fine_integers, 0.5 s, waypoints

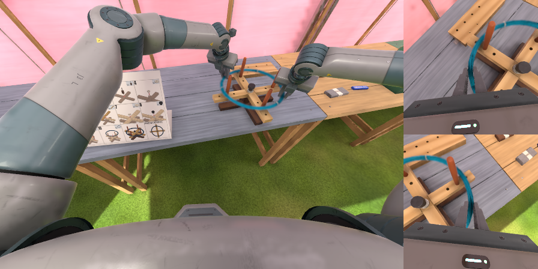R 641 -415 128, 42 -27 -87, -54 -84 -1, 16. L 806 -160 128, 42 -28 -87, -55 -84 0, 17. Base. Camera 127 -6 577, 56 -2 -83, -4 -100 0
64097,-41541,12808,27886,-8221,7494,1643,80647,-15974,12787,27777,-8261,7417,1656,0,0,0

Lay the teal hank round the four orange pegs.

64097,-41541,11008,27942,-8182,7509,1402,80647,-15974,10987,27886,-8211,7438,1516,-1,4,-4
